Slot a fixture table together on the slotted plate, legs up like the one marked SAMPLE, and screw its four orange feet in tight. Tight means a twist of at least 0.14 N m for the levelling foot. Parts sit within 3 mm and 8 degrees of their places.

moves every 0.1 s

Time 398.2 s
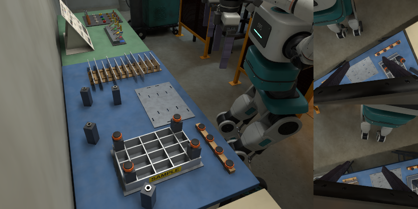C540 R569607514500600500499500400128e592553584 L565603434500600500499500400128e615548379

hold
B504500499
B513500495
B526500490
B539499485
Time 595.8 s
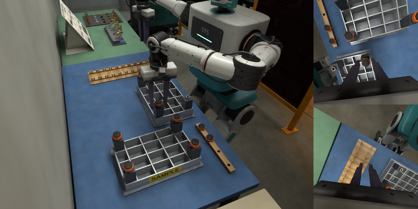C540 R488629531500600499566499425024e500587601 L508648421500600500404500472046e566581374

L500500500500445500500e501493501
L500500500500444500500
L500500500500444499500
L500500500500444499500e501492502
L500500500500444500500
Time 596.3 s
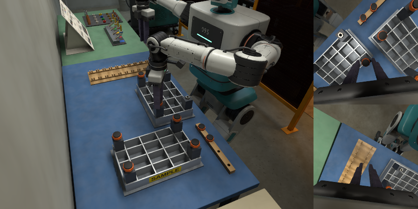C540 R488629531500600499566499425024e500587601 L507648421501600500490500401046e567578375

L500500500500445500500
L500500500500445500500e502492501
L500500500500444500500
L500500501500444500500
L500500500500444500500e501491503
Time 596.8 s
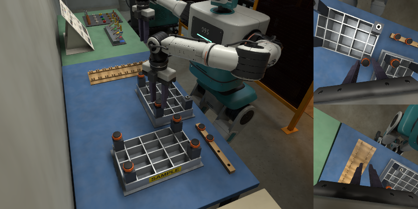C540 R488629531500600499566499425024e500587601 L508648421500600500576500435046e567574376

L500500500500444500500
L500499500500445500500
L500500500500458500500e501492503
L500500500500480500500
L500500500500495500500
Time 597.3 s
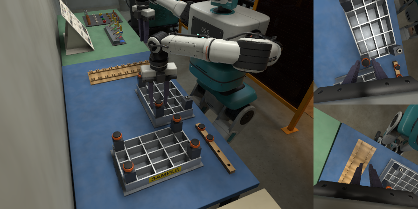C540 R488629531500600499566499425024e500587601 L507648421500600500598500521046e568570377

hold
hold
L500500500500500500460
L500500500500500500460
L500500500500500500460
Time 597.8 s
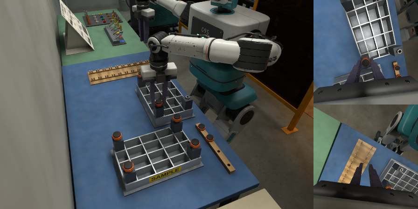C540 R488629531500600499566499425024e500587601 L507648421500600500598500521033e568570377

L500500500500500500466
hold
hold
L500501500500513500500
L500502500500536500500
L500503500500551500500
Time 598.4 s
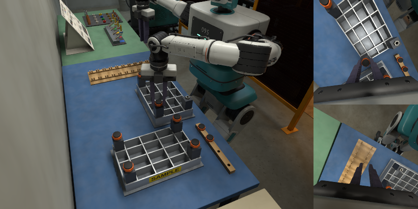C540 R488629531500600499566499425024e500587601 L507648421500600500599500486032e568571377

L500503500500555500500e499508497
L500503500500556500500
L500503500500556500500
L500503500501556500500e499508498
L500503500501556500500
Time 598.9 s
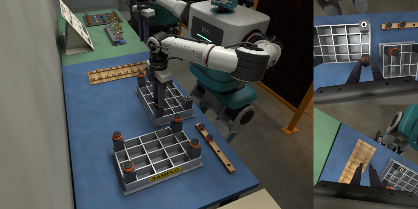C540 R488629531500600499566499425024e500587601 L508648421500600500536500407032e567576375

L500503500500556500500
L500503500500557500500e498508499
L500503500501557500500
L500503500500556500500
L500503500500556500500e499506499
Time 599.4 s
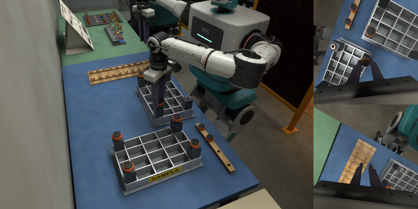C540 R488629531500600499566499425024e500587601 L507648421500600500435500424032e567580375

L500503500500556499500
L500503500500556499500
L500503500501557500500e500506499
L501503500501557500500
L501503500500556500500
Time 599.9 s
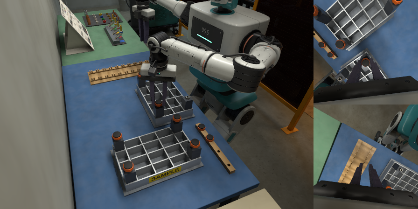C540 R488629531500600499566499425024e500587601 L507648421500600500400500510032e566583374

L500503500500556500500e498506500
L500503500500556499500
L500503500500551500500
L500503500500543500500e501502499
L500503500500537500500
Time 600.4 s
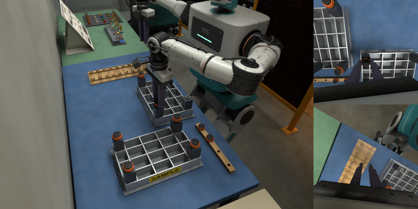C540 R488629531500600499566499425024e500587601 L507648421500600500452500588032e566585374

L500503500500535500500
L500503500500535500500
L500503500500535500500
L500503500500527500500
L500502500500514500500
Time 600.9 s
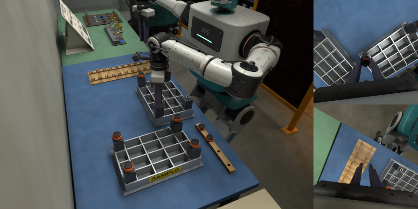C540 R488629531500600499566499425024e500587601 L507648421499600500509500600033e566587374

hold
hold
L501502500500501499516
hold
hold
hold
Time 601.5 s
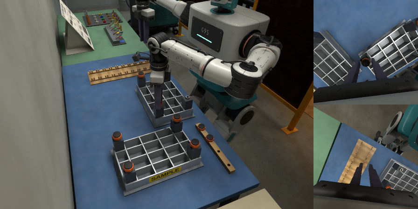C540 R488629531500600499566499425024e500587601 L508649421500600500512500599044e566588374

L500498500500500500500
L504487498500495500500e504490499
L509477495500487500500
L520481488500472500500
L530491483500459500500
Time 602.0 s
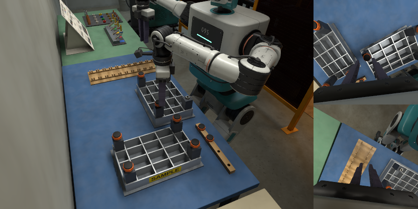C540 R488629531500600499566499425024e500587601 L512642418500600500490500599049e570584371

L535497480500453500500e535497483
L535499480500452500500e537495485
L535500481500452499500e538496487
L535500481500452499500
L535500480500451499500
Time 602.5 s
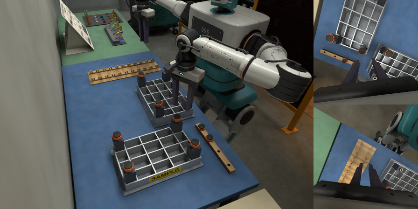C540 R488629531500600499566499425024e500587601 L532641408499600500415500552049e592582363

L535501480500451499500
L535503480500452499500
L534505480500452499500
L534511481500452499500e544510500
L533519482500454499500e543512503
